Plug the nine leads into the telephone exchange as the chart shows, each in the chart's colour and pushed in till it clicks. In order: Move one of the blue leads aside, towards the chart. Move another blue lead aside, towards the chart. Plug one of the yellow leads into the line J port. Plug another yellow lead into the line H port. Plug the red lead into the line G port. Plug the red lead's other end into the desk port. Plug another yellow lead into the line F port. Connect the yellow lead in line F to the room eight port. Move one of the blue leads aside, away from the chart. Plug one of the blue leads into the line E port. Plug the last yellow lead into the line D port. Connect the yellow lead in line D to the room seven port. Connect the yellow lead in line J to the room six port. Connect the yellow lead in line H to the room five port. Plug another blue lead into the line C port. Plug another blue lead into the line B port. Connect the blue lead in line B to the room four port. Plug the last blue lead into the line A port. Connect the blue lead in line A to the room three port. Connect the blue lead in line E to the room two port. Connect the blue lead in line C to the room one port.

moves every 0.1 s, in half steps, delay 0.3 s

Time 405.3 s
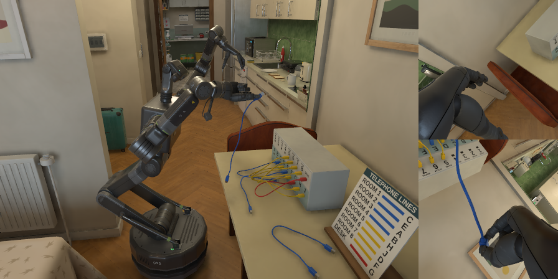C524 R538574508598499480519536591000t515536624i516556625m507545562r490543556l478542551e432615487 L531575683500600500401500516096t515512623i521394624m504394625r487393622l472396602e483585734

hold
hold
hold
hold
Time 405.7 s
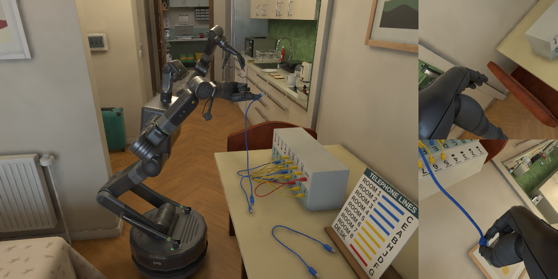C524 R538574508598499480519536591000t515536624i516556625m507545562r490543556l478542551e432615487 L531575683500600500401500516096t515512623i521394624m504394625r487393622l472396602e483585734

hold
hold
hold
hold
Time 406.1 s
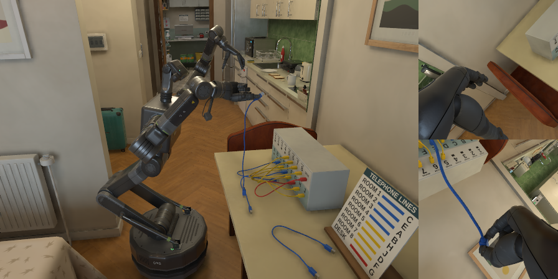C524 R538574508598499480519536591000t515536624i516556625m507545562r490543556l478542551e432614487 L531575683500600500401500516096t515512623i521394624m504394625r487393622l472396602e483585734

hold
R500528508496504499500
R503562516490506503500
R507594531481510514500
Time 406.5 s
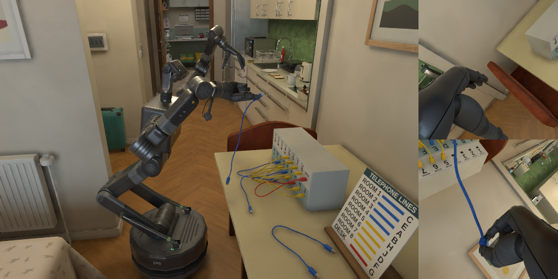C524 R538574508598499480519536591000t515536624i516556625m507545562r490543556l478542551e432614487 L531575683500600500401500516096t515512623i521394624m504394625r487393622l472396602e483585734

R511608549477514526500
R518608572471516530500
R521600588466516527500e545468509
R523588602463516524500
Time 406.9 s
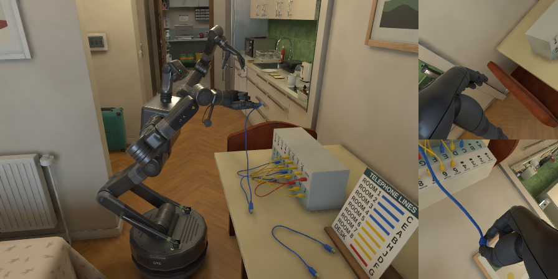C524 R539590512596504474522546586000t515536624i516556625m507545562r490543556l478542551e430618486 L531575683500600500401500516096t515512623i521394624m504394625r487393622l472396602e483585734

R523578610462514520500
R524576612462512520500
R521578611460512521500
R518582605460510521500e628444584
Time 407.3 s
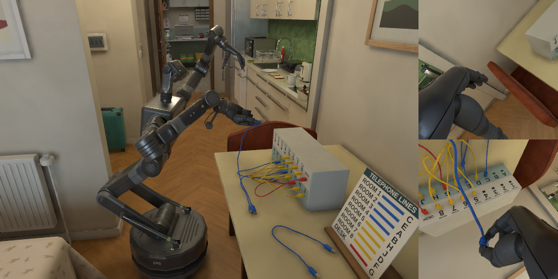C524 R544611531591513460520570569000t515536624i516556625m507545562r490543556l478542551e444609490 L531575683500600500401500516096t515512623i521394624m504394625r487393622l472396602e483585733

R516590600460508521500e625452600
R514598592460506525500
R509604585460504527500
R507608577463502522500
